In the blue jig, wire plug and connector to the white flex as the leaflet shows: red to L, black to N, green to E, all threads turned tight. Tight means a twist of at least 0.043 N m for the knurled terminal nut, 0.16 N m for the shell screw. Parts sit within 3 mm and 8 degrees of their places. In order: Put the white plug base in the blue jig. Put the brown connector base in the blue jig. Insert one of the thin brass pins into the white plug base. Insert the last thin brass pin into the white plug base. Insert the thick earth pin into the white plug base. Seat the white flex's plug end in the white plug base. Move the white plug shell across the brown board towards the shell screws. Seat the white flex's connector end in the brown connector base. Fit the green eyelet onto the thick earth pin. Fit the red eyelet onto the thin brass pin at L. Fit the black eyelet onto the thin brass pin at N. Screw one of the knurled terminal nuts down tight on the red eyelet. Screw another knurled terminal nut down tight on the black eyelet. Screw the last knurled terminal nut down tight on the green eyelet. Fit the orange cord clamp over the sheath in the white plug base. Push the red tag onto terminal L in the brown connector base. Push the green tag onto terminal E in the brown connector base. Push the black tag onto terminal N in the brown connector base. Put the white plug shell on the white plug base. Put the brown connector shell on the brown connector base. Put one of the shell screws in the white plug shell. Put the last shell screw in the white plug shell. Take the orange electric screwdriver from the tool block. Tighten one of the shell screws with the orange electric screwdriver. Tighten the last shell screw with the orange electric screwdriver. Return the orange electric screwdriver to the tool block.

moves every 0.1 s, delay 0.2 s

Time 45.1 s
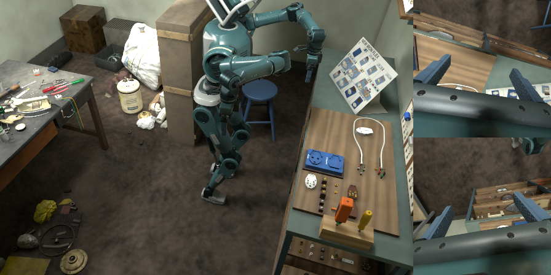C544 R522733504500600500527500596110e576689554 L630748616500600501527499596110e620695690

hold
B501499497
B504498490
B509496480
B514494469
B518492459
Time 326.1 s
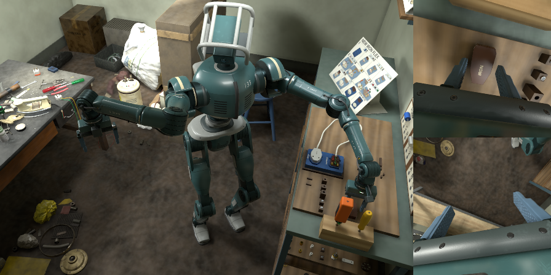C544 R400733473500600500593500535110e473689460 L654807453496599488406500533053e639729528

hold
hold
L500500500500500500460
L500500500500500500460
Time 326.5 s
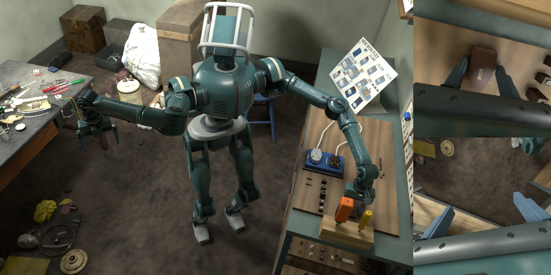C544 R400733473500600500593500535110e473689460 L654810453496599488406500533053e639730528

L500500500500500500460
L500500500500500500460
L500500500500500500490
L500500500500500500490
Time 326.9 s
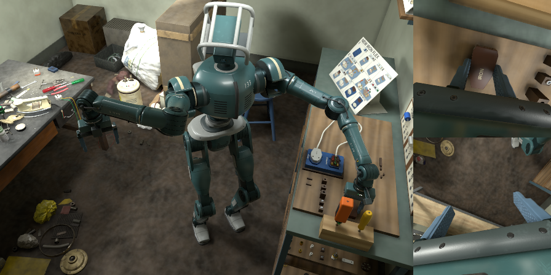C544 R400733473500600500593500535110e473689460 L654810453496599488406500533041e639730528

L500500500500500500490
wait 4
L500489500
L500476500
L501463502
L500459506
L502463521
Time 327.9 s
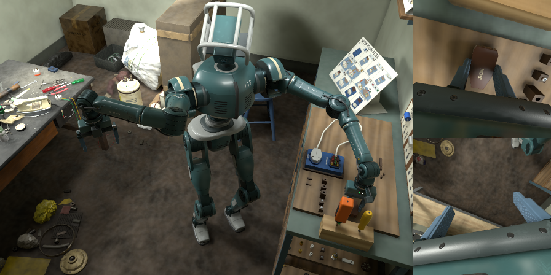C544 R400733473500600500593500535110e473689460 L654801453496599488406500533041e641725530

L503474537
L505487549e521485550
L505496554e518490553
L504501556
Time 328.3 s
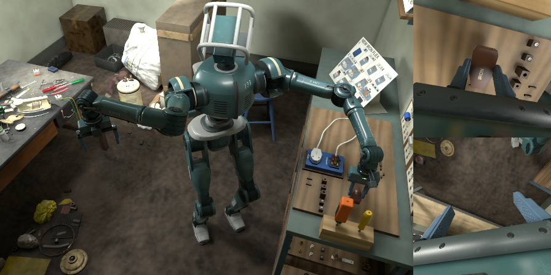C544 R400733473500600500593500536110e473689460 L655789464496599488406501533041e649718546

L504501557
L505500557
L505501557
L504501555
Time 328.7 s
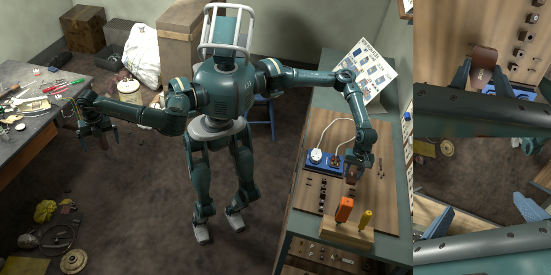C544 R400733473500600500593500535110e473689460 L657789487496599488406500533041e654718570

L504501552e494504550
L503504541
L502509527
L501512513
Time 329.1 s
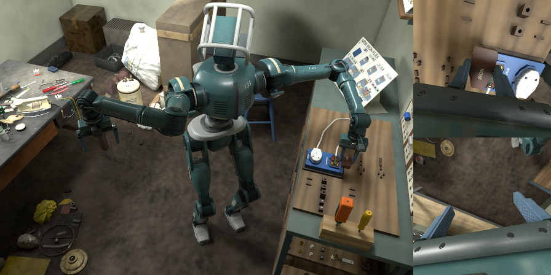C544 R400733473500600500593500536110e473689460 L659789510496599488406500533041e651720591

L501510504
L500506500500501499500
hold
L500501500
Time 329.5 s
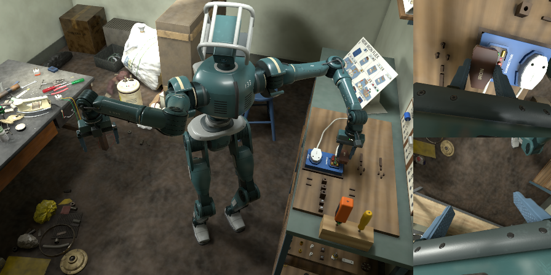C544 R400733473500600500593500535110e473689460 L659793515495599488406499533041e651720593

hold
L499500500
L493500502
L487500504
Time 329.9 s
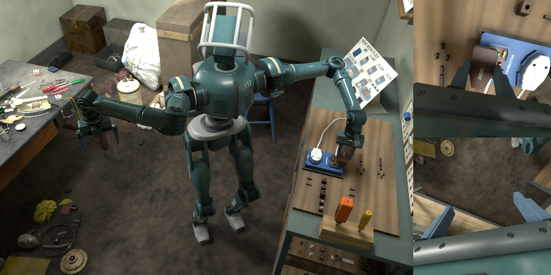C544 R400733473500600500593500535110e473689460 L659794515496599488406500534041e651720593

L484501505
L485502505
L491505503
L496507501
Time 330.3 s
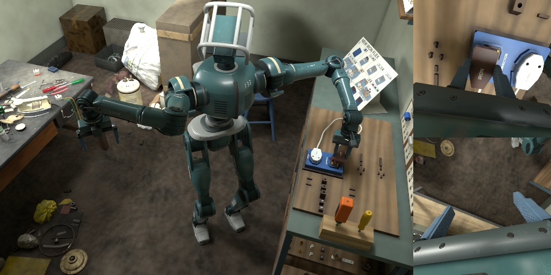C544 R400733473500600500593500535110e473689460 L653794517496599488406500534041e650721596

L500508500
L500508500
L500506499
L500505499
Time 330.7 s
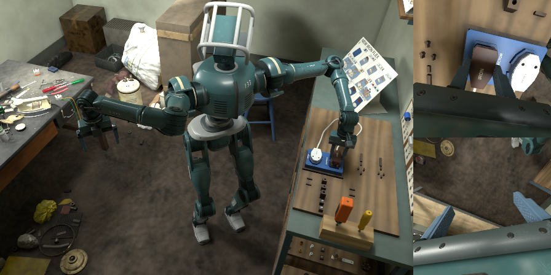C544 R400733473500600500593500536110e473689460 L652797517496599488406500534041e650721595

L500505500
L500504500
L500502500
hold
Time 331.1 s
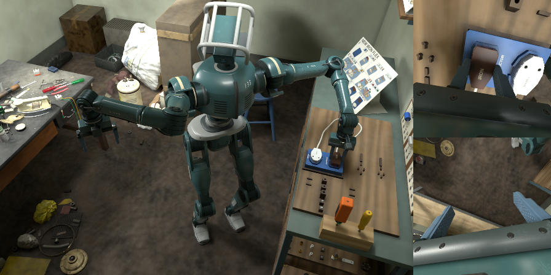C544 R400733473500600500593500536110e473689460 L652799517496599488406500534041e650721595

hold
L500502500
L500505500
L500506500
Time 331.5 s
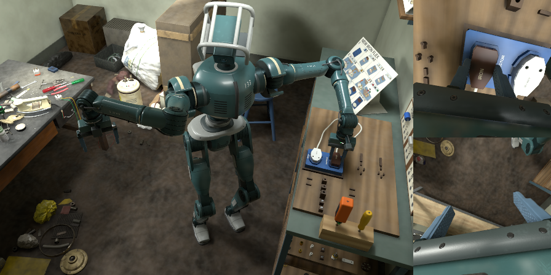C544 R400733473500600500593500536110e473689460 L652800517496599488406500534041e650721594

L501507501
L501508501
hold
hold
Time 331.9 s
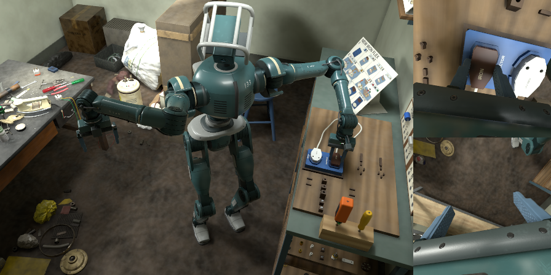C544 R400733473501600500593500536110e473689460 L652800517496599488406500534041e651721594

L500503500
L500500500500499500510
L500500500500499500508
hold
